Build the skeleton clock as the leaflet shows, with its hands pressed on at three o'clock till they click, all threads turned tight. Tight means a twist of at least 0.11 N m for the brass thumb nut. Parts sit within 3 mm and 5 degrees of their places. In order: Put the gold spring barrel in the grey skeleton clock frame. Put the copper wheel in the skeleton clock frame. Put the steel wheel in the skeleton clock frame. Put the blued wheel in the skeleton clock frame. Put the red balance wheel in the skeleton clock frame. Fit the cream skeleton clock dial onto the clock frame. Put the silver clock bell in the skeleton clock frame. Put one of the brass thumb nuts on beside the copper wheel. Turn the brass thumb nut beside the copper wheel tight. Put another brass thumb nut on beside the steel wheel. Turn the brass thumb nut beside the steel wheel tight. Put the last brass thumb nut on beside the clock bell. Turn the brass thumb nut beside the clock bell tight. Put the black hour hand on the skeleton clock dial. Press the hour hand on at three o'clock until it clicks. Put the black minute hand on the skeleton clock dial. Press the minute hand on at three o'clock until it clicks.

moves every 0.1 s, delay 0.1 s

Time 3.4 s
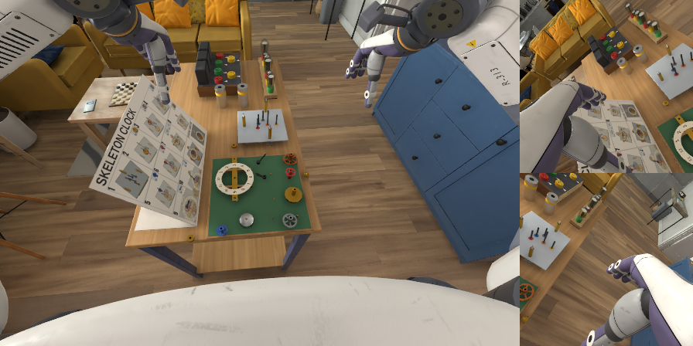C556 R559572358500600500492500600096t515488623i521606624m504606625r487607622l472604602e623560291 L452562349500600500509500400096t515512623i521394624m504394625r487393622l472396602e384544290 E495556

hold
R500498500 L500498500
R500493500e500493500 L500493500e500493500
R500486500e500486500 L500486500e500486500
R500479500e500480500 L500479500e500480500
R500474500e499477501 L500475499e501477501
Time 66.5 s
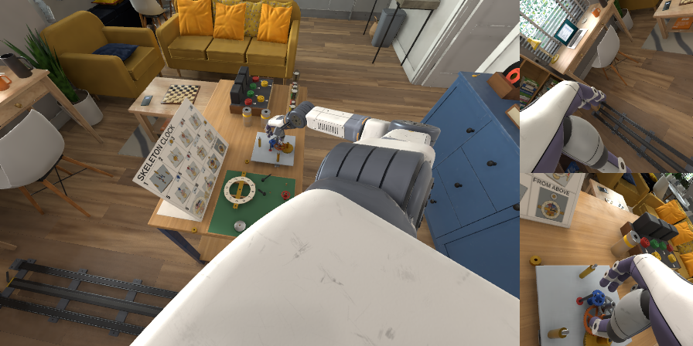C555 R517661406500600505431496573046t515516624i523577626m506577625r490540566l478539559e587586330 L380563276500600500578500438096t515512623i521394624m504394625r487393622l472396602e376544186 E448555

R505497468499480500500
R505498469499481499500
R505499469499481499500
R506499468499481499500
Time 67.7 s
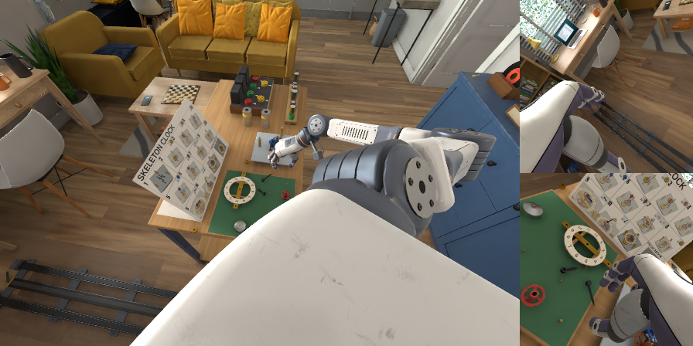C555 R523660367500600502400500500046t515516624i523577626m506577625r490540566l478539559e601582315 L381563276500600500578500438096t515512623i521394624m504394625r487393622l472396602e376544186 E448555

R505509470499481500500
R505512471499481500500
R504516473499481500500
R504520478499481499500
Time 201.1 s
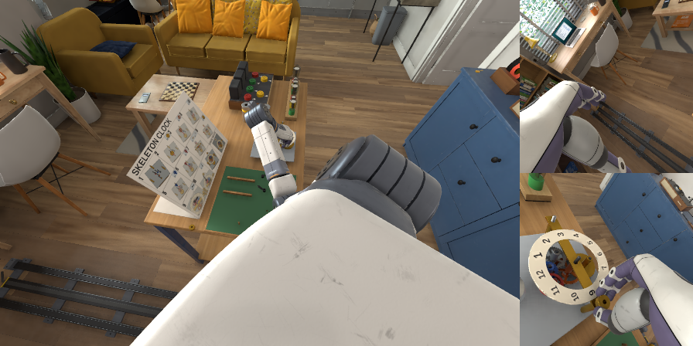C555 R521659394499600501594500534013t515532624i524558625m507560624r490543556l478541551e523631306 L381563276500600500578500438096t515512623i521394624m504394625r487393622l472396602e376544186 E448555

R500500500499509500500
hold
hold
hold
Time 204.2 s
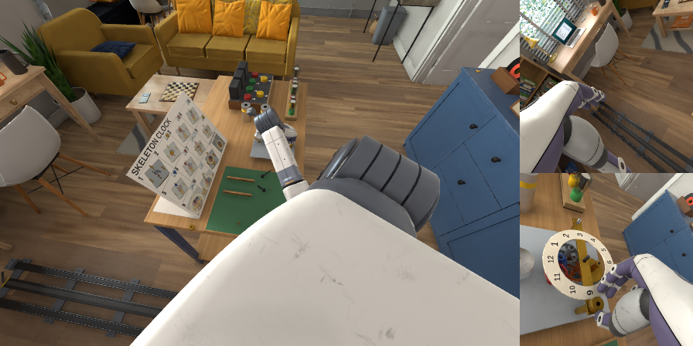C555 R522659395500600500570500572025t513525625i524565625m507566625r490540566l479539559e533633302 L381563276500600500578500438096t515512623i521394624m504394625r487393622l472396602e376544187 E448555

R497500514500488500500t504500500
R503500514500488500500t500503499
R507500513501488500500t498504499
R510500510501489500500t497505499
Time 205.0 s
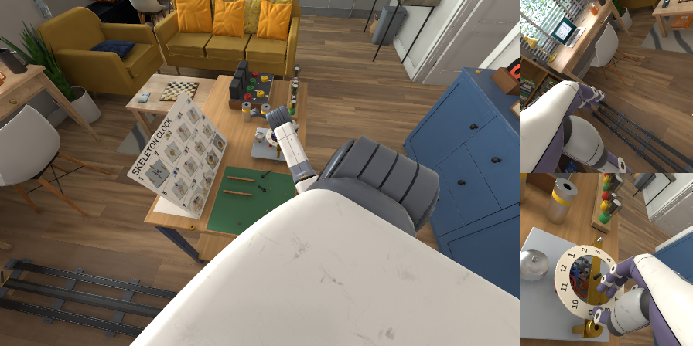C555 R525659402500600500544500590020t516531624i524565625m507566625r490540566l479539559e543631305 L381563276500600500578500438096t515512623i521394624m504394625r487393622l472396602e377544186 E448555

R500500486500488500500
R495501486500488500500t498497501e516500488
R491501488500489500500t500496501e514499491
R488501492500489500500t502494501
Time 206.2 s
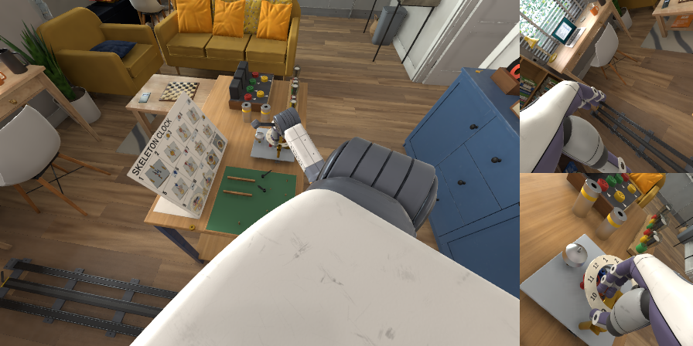C555 R518659401500600499496501600023t519527625i524565625m507566625r490540566l479539559e556628304 L381563276500600500578500438096t515512623i521394624m504394625r487393622l472396602e376544186 E448555

R510500504500488500500t496503499
R510500498500489500500t496501500
R509500492500489500500t496499500
R506500488500488500500
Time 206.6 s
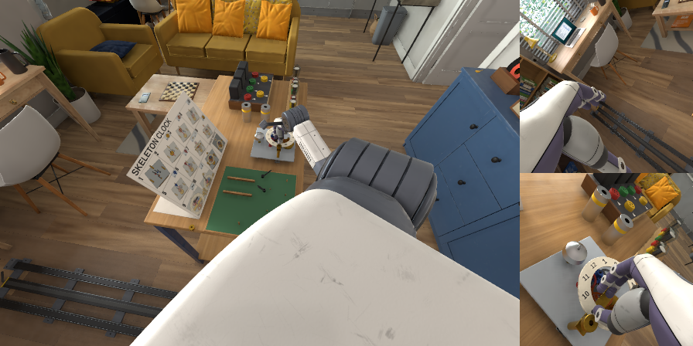C555 R521659402500600499480501598017t516533623i524565625m507566625r490540566l479539559e562625306 L381563276500600500578500438096t515512623i521394624m504394625r487393622l472396602e376544186 E448555

R503501485500488500500t498494501
R499501484500488500500t499492502
R495501484500489501500t501490502
R493501487500491501500t503491502
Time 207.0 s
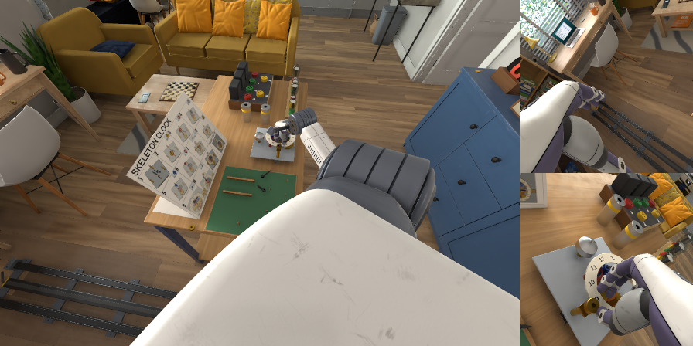C555 R522659397501600500464500593020t510531624i524565625m507566625r490540566l479539559e568623303 L380563276500600500578500438096t515512623i521394624m504394625r487393622l472396602e376544186 E448555

Rt505495501
Rt502500500
Rt501503500
hold
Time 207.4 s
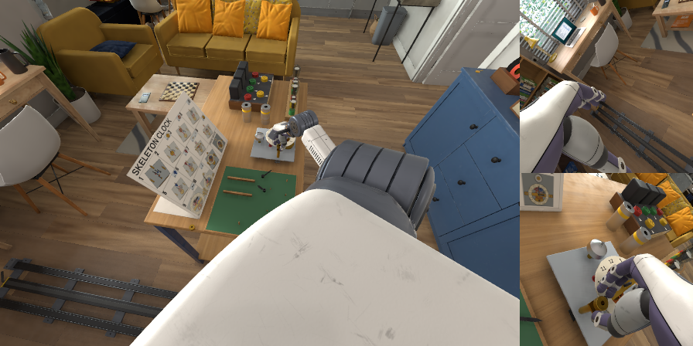C555 R521659395500600500458500591025t515525625i524565625m507566625r490540566l479539559e571623302 L381563276500600500578500438096t515512623i521394624m504394625r487393622l472396602e376544186 E448555

R500500500
R495500501
R491499503
R489499506t500502499
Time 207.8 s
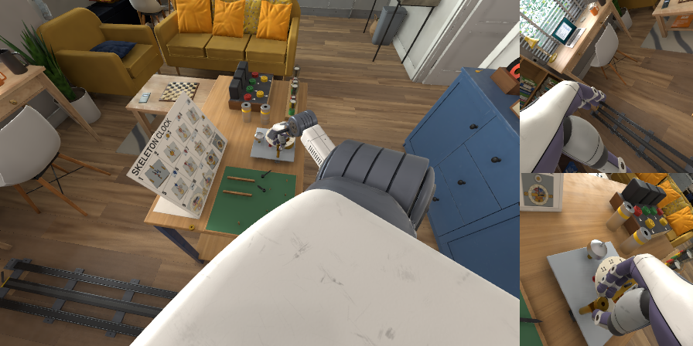C555 R519659395500600500458500591024t515526625i524565625m507566625r490540566l479539559e570623302 L381563276500600500578500438096t515512623i521394624m504394625r487393622l472396602e376544186 E448555

R490499510
R493500513t501506499
R496500516t500510498
R502500516t498512498
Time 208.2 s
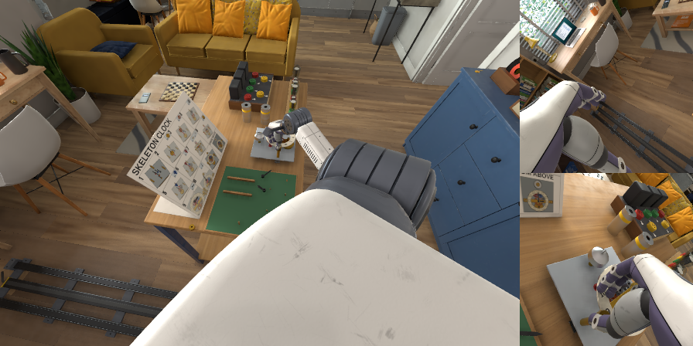C555 R516659398500600500459500591029t518521625i524565625m507566625r490540566l479539559e567623306 L381563276500600500578500438096t515512623i521394624m504394625r487393622l472396602e376544187 E448555

R507500514t495511498
R512500509t493508498
R513500502t494503499
R512500495t499497501
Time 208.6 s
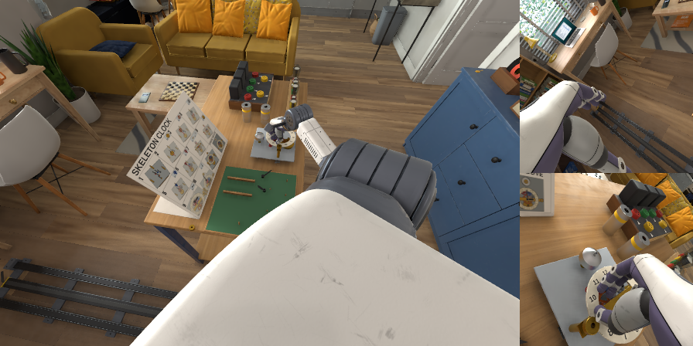C555 R518659402500600500459500591017t514534623i524565625m507566625r490540566l479539559e567622309 L381563276500600500578500438096t515512623i521394624m504394625r487393622l472396602e376544186 E448555

R510500490t501495501
R506500488t502495501
R503501486t502494501
R498501486t503493502
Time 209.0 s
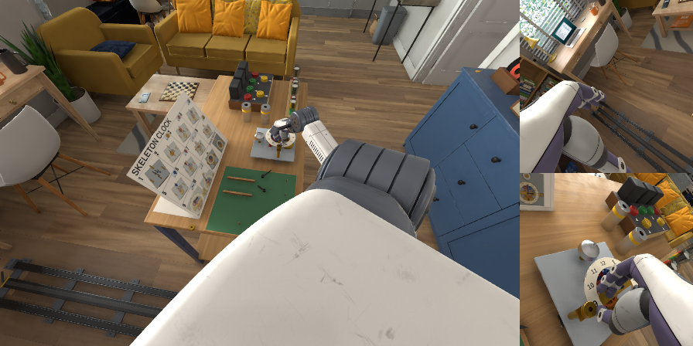C555 R522659399500600500459500591017t513533623i524565625m507566625r490540566l479539559e570622305 L381563276500600500578500438096t515512623i521394624m504394625r487393622l472396602e376544186 E448555

R494501488499500500500t504493502
R489501493t505495501
R487500499t504499500
R488500504
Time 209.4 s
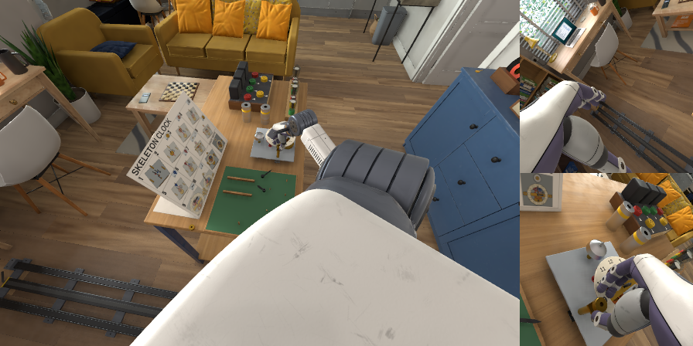C555 R519659395500600500458500591026t516524625i524565625m507566625r490540566l479539559e570623303 L381563276500600500578500438096t515512623i521394624m504394625r487393622l472396602e376544187 E448555

R491500509t501503500
R494500512t500504500
R497500515t498506499
R502500515t496508499
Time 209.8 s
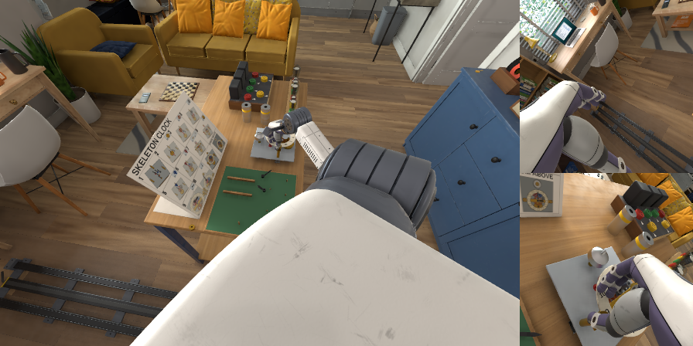C555 R516659398500600499458501591029t520522626i524565625m507566625r490540566l479539559e567623306 L381563276500600500578500438096t515512623i521394624m504394625r487393622l472396602e376544187 E448555

R507501513t494508498
R511501508t492507498
R514501502t491504499
R513500495t496500500
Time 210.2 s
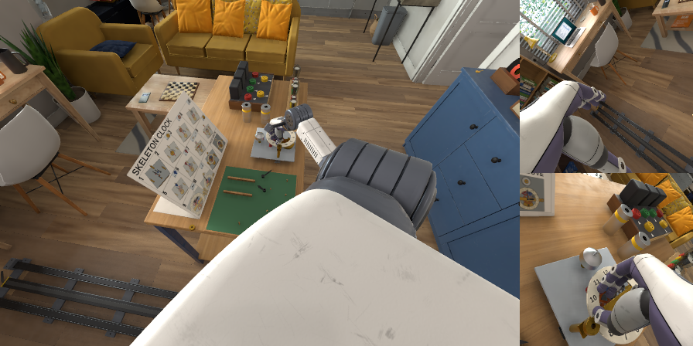C555 R518659402500600499459500591019t515531623i524565625m507566625r490540566l479539559e567622309 L381563276500600500578500438096t515512623i521394624m504394625r487393622l472396602e377544186 E448555

R511500490t500498501
R506500487t502497501
R502501486t503496501
R497500488t503495501
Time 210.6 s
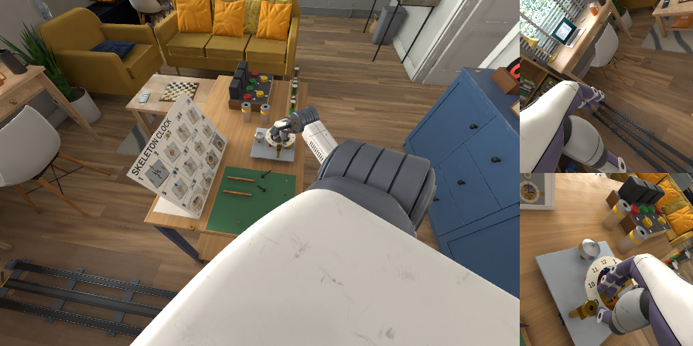C555 R522659399500600500459500591019t512532624i524565625m507566625r490540566l479539559e570622306 L381563276500600500578500438096t515512623i521394624m504394625r487393622l472396602e376544186 E448555

R493500489t504495501
R489500493t505497501
R488500498t505500500
R488500505
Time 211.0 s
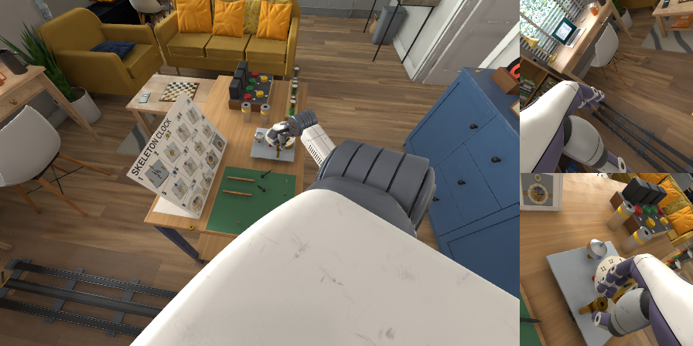C555 R519659395500600500458500591025t515525625i524565625m507566625r490540566l479539559e570623303 L381563276500600500578500438096t515512623i521394624m504394625r487393622l472396602e376544187 E448555

R490500509t502503499
R494500513t500504499
R498500515t499506499
R502500515t497507499
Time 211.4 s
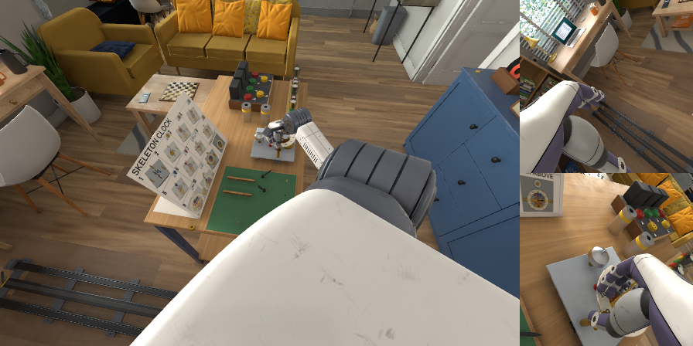C555 R516659398500600499458501591027t520523625i524565625m507566625r490540566l479539559e567623306 L381563276500600500578500438096t515512623i521394624m504394625r487393622l472396602e376544186 E448555

R506500512t494506499
R511500508t492506499
R514500502t491503499
R513501495t496500500
